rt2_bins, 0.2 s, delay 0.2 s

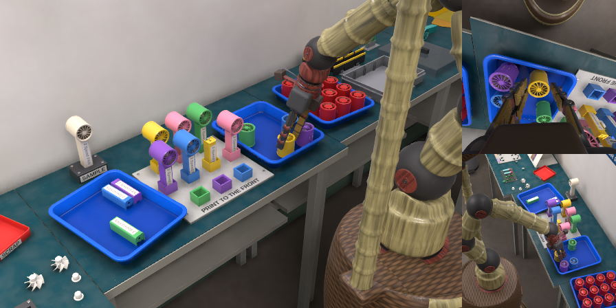R 431 82 861, 24 14 -96, -51 86 0, 54. Base. Camera -565 781 1660, 72 -38 -58, -47 -88 -1

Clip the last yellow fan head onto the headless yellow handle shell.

0 128 128 128 128 128 128 178 128 128 128
